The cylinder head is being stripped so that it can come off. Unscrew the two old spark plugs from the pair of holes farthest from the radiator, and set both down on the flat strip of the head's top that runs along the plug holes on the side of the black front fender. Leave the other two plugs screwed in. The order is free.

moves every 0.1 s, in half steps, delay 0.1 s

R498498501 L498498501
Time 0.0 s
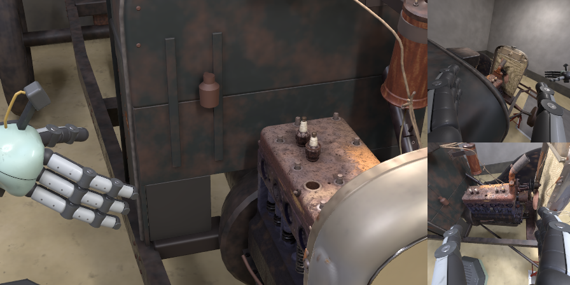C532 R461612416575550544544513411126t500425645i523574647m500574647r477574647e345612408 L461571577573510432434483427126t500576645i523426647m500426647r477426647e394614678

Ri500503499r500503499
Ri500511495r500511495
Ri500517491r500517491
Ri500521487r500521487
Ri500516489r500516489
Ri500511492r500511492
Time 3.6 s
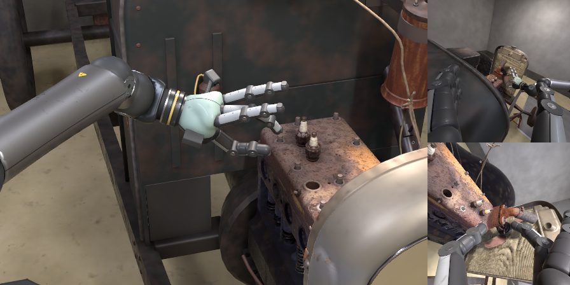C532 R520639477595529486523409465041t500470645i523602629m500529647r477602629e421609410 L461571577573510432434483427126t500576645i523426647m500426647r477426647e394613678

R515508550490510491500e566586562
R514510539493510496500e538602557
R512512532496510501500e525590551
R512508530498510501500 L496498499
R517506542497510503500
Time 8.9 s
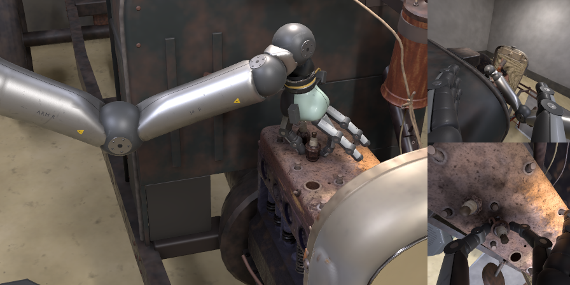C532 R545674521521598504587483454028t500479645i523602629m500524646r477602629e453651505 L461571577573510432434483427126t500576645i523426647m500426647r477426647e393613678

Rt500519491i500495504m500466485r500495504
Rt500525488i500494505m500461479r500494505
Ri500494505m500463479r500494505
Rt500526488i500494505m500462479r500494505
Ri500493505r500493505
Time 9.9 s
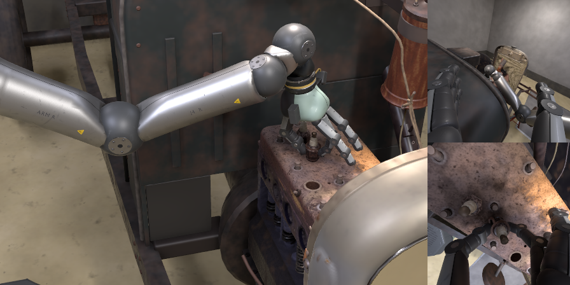C532 R545674521520598504589483457020t500481643i523584642m500519645r477584642e453650505 L461571577573510432434483427126t500576645i523426647m500426647r477426647e393613678

R499496498488442497500i500493503r500493503
R499496498485426496500
R498498499483416495500e516474501
R498498499483412495500
R498498499487432496500t500513495m500478491
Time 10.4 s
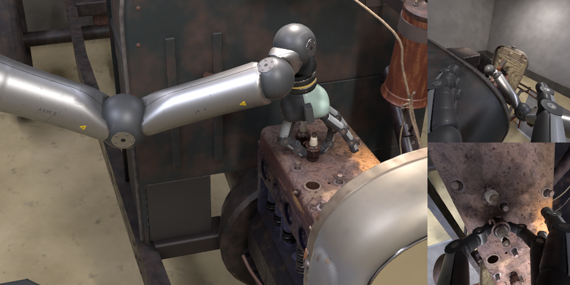C532 R546674521521598504596479517020t500481643i523577645m500519646r477577645e455647506 L461571577573510432434483427126t500576645i523426647m500426647r477426647e394613678

R496498499494468498500t500499500i500501500m500499500r500501500
Rm500500499
Rt500499500m500500499
Rt500499500
R498498499t500499500m500499500
Rt500496500m500502500
Rt500496500
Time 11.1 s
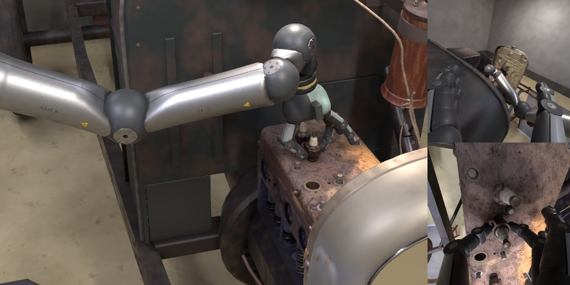C532 R546674521520598504590480539025t500479643i523579645m500522646r477579645e456645506 L461571577573510432434483427126t500576645i523426647m500426647r477426647e394613678

Rt500496500m500502500
Rt500497501i500510495m500502500r500510495
R497484497502508501500i500514492r500515491
R497462497504524501500t500498501i500516490r500518488
R498458499510546503500t500501501i500517488m500497501r500516488
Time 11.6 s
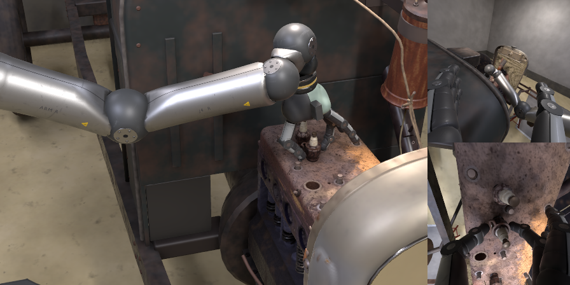C532 R546673521520598504591480537032t500474644i523586641m500525646r477586641e457645507 L461571577573510432434483427126t500576645i523426647m500426647r477426647e394613678

R498476499513570504500t500503501i500512491r500511492
R499492498518588503500t500504500m500496500
R499500498520594504500t500505500m500495500
R499500498520592504500t500505500m500495500
R497498497517592505500t500502500m500495500
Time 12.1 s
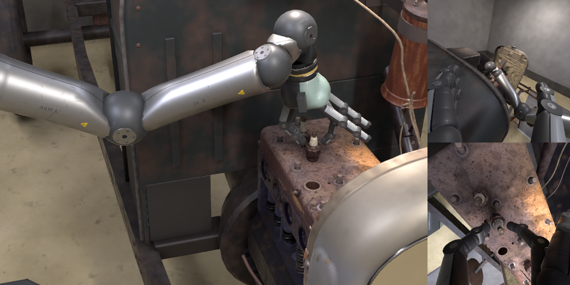C532 R546667521520598504593482469026t500477645i523602630m500521647r477603629e455647507 L461571577573510432434483427126t500576645i523426647m500426647r477426647e394613678

R498500499513572504500t500499500m500495500
R500500500508534500500t500499500m500495500
Rm500495500
Rt500501500m500499500
Rt500509497i500499500m500489495r500499501
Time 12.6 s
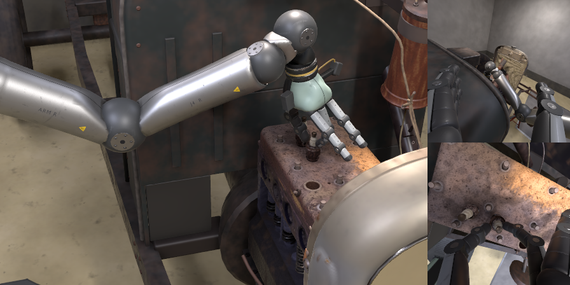C532 R546667521520598505567489426018t500478645i523602630m500513647r477603629e454649506 L461571577573510432434483427126t500576645i523426647m500426647r477426647e394613678

Rt500519492i500497502m500474486r500496503
Rt500528486i500495504m500463475r500493506
Rt500524488i500495504m500463475r500494505
Rt500521491i500496503m500466479r500494505
R498496499494476498500t500514494i500494504m500474485r500494505
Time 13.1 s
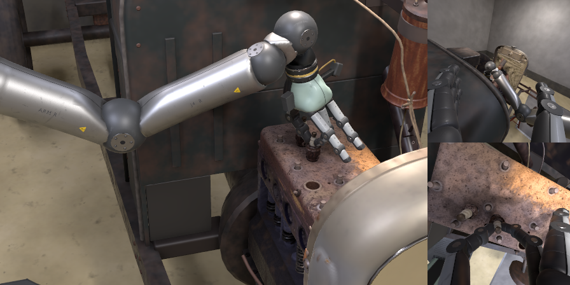C532 R546667521521598505567489426006t500485642i523592638m500509645r477596635e454649506 L461571577573510432434483427126t500576645i523426647m500426647r477426647e394613678

R498496499485434496500t500510497m500479490r500493505
R498498501481404495500t500507498m500483492r500494504e512476510
R498498501478396496500t500509497i500502499m500480490
R498498501478392496500t500512496m500476487r500497502
R496498501479394494500t500514494m500471483r500497502
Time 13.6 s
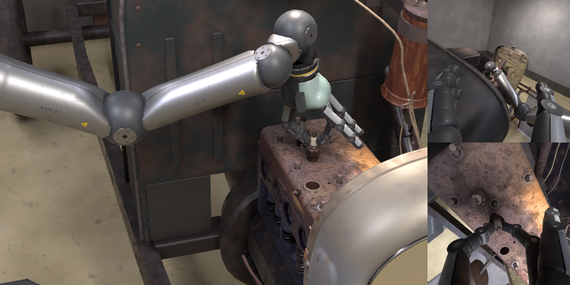C532 R546667521521598504596480482008t500485643i523585643m500511646r477589640e456645507 L461571577573510432434483427126t500576645i523426647m500426647r477426647e394613678

R495498503479394494500t500517492m500468480
R495498503478394496500t500519491i500502499m500464476r500499500
R495498503476394495500t500521489m500461473
R496498501477394493500e508484494
R494498500483416495500t500511495m500479489r500500501
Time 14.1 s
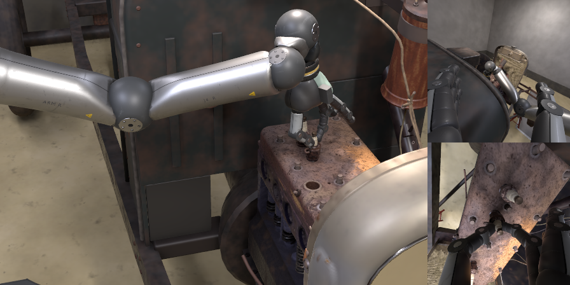C532 R546667521521598504557484581006t500486643i523588641m500510646r477586642e459638508 L461571577573510432434483427126t500576645i523426647m500426647r477426647e394613678

R494500500492458498500t500501500i500499500m500501500
R494500498502512501500t500499500
R494500498513566504500m500501500
R496500499519598505500i500501500m500500499
R496500499521608506500t500499500m500500499
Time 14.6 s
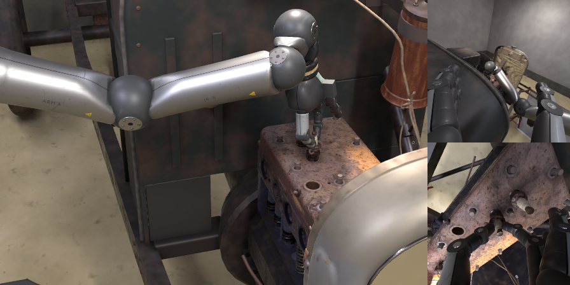C532 R546667522521598505559484579011t500484643i523587641m500513646r477585642e458641508 L461571577573510432434483427126t500576645i523426647m500426647r477426647e393613678

R499500498523608507500t500498500m500502500
R499500498524608505500t500498500
R499498498522608504500t500498500m500501500
R497498497522606504500
R499498498522604504500t500500502i500515488m500498501r500517487
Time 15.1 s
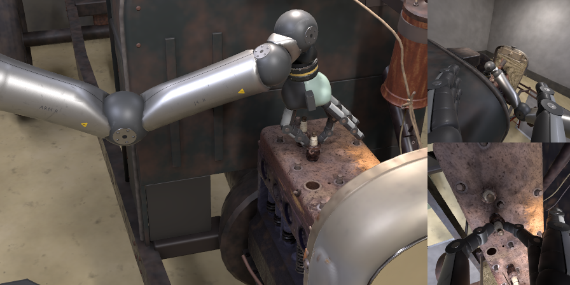C532 R546667522520598504598480497014t500483643i523588641m500515646r477585642e455647507 L461571577573510432434483427126t500576645i523426647m500426647r477426647e394613678

R498498499524606505500t500501502m500496501
R499498498518582503500i500512490
R497498497508538502500t500504501m500496500
Rt500505500m500499499
R498498499500500500500t500505498m500490496
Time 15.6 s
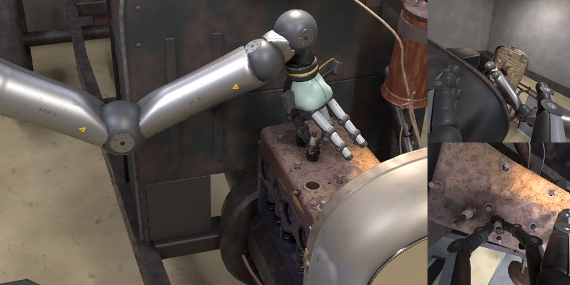C532 R546667521520598504567489427012t500483645i523599632m500513648r477602630e454650505 L461571577573510432434483427126t500576645i523426647m500426647r477426647e394613678

R498498499494476498500t500514493i500500499m500474487r500495504
R498498499487434496500t500522488i500497503m500463477r500494505
R498498499481404495500t500521489i500494504m500466479r500494505
R496498499479394494500i500495504m500466479r500494505
R496498499477394493500i500494504r500493505
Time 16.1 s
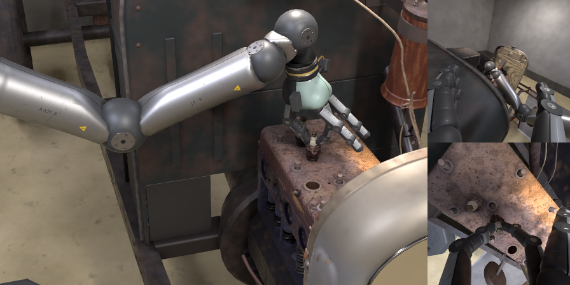C532 R546667522520598504591483462007t500486644i523595636m500511647r477597634e454649506 L461571577573510432434483427126t500576645i523426647m500426647r477426647e394613678

R498498499477394493500t500520490i500493504m500465478r500493505e513472506
R496498499479394494500t500518491i500495503r500493504
R496498499479394494500i500494503r500493504
R497498497479396494500i500494503r500493504
R497498497479396494500i500494503r500493504
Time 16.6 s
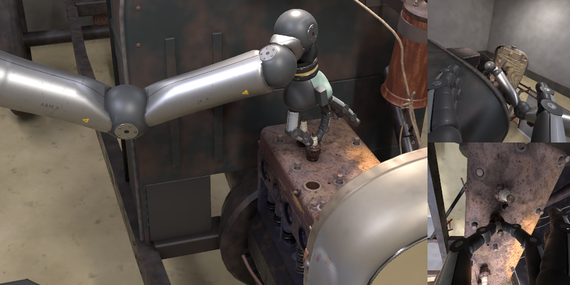C532 R546667522520598504572482567005t500488643i523586641m500510647r477586641e457642508 L461571577573510432434483427126t500576645i523426647m500426647r477426647e393613678

R499498498483416495500t500509496i500499501m500481491r500498501
R499498498492456498500t500501500i500504498m500499500r500504498
R499498498502510501500t500501500m500501500r500505497
R499500498513566504500t500501500
R499500498519598505500t500500499m500500499
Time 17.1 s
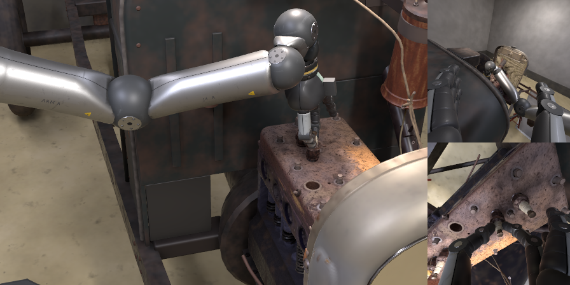C532 R546667522520598505537488592010t500485644i523585642m500513648r477585642e458639508 L461571577573510432434483427126t500576645i523426647m500426647r477426647e393613678

R498500499522608504500
R498498499524608505500t500496499i500501499m500503499r500501499
R498498499524608505500t500494500i500509494m500506499r500508495
R499500498521606506500t500492501i500512492r500511492
R499498498521606506500t500495501i500511492m500503500r500511492
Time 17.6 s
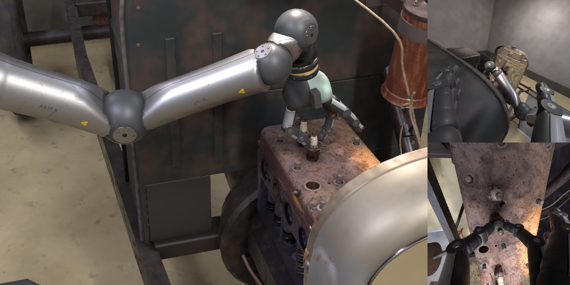C532 R546667522520598505598480507018t500481643i523591638m500517646r477591638e455647506 L461571577573510432434483427126t500576645i523426647m500426647r477426647e393613678

R498498499522606504500t500502501i500509492m500496500r500510492
R499498498522608504500t500503501i500506495m500496500
R497498497518582503500m500496500
R496498499508538502500t500504500m500496500
R498498499502508501500t500505500m500496500
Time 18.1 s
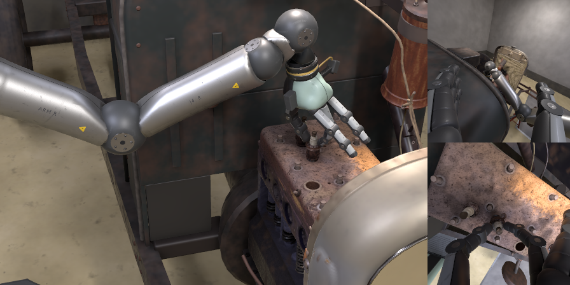C532 R546667522521598505570489429017t500481645i523603629m500515646r477602629e454650504 L461571577573510432434483427126t500576645i523426647m500426647r477426647e393613678

Rt500505500m500496500
Rt500505500m500501500
R498498499494476498500t500505498i500499501m500492497r500499501
R498498499487434496500t500515493i500496503m500476488r500495504e506488510
R497498497481404495500t500524486i500494505m500463476r500494505
